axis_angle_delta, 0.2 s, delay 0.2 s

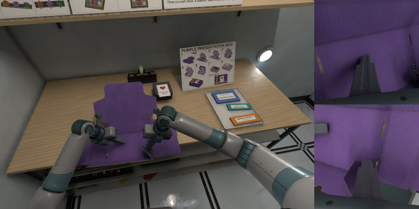R 475 16 840, -4 34 -94, 4 -94 -34, 0. L 527 157 817, 18 -46 -87, -3 -89 46, 0. Base. Camera 129 -5 1577, 65 -5 -76, -7 -100 0

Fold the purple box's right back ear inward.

right position: -0.3 -4.8 1.5; rotation: 0.85 -0.52 0.00 7.7
left position: 0.0 -0.1 -1.2; rotation: 0.97 -0.01 0.23 0.4
base: 0.0 0.0 0.0
